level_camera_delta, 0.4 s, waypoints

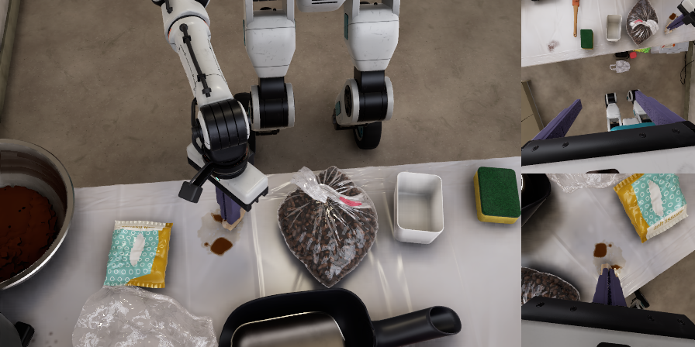R -49 942 487, 0 100 -1, -74 0 68, 3. L 311 588 754, 0 100 0, -100 0 -8, 128. Camera 958, 0 86 52, 100 0 0

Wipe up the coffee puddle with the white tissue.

R491500502500500500503 L500500500
